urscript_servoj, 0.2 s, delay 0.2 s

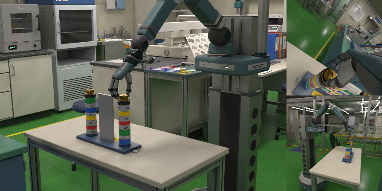R joints 5 42 96 5 0, 688 -43 241, -1 0 -100, 100 -9 -1, 41, tips 11 15 125, 21 70 125, 4 71 125. Torso joints 737. Base. Camera 1729 1160 593, -68 -70 -22, -72 70 -1
servoj([0.0930, 0.7296, 1.6828, 0.0909, -0.0026])
rq_move(147)
set_thumb([0.011, 0.015, 0.125])
set_index([0.021, 0.070, 0.125])
set_middle([0.004, 0.071, 0.125])
set_torso([0.737])
set_base([0.000, 0.000, 0.0000])

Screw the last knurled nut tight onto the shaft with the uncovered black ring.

servoj([0.0931, 0.7342, 1.6753, 0.0904, 0.0005])
rq_move(189)
set_thumb([0.020, 0.030, 0.123])
set_base([0.000, 0.000, 0.0005])
